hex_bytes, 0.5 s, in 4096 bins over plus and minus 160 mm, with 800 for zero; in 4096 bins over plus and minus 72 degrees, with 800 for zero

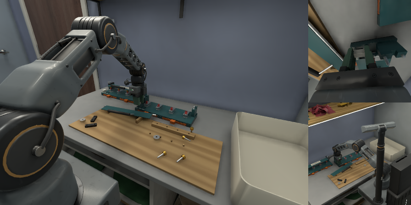R -86 326 732, 0 100 0, 51 0 86, 27. Base. Camera 377, 0 41 91, 100 -1 0

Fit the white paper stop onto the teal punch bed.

80C7FA854800800800C65800800800
